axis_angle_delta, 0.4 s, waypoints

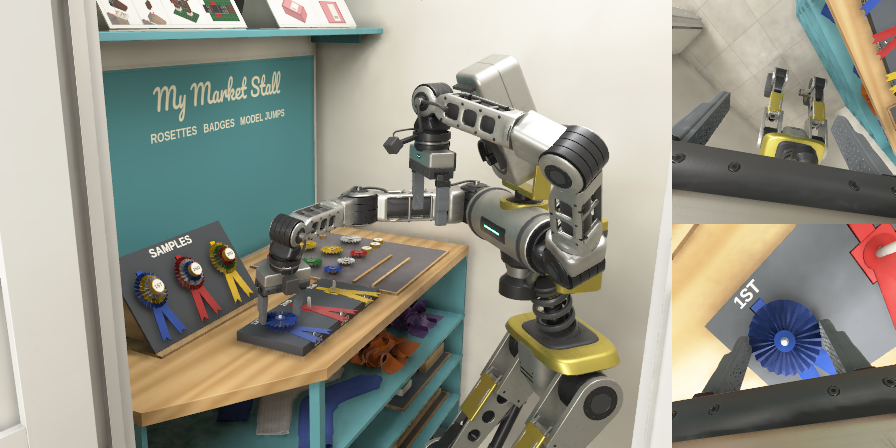R 570 -83 914, 7 -20 -98, -95 -31 0, 74. L 313 135 1192, 0 0 -100, 0 -100 0, 110. Base. Camera 789 1346 1533, -23 -93 -27, -97 24 0

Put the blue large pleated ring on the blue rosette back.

right position: 0.0 0.0 -1.4; gripper: 7.3
left position: 0.0 0.0 0.0
base: 0.0 0.0 0.0
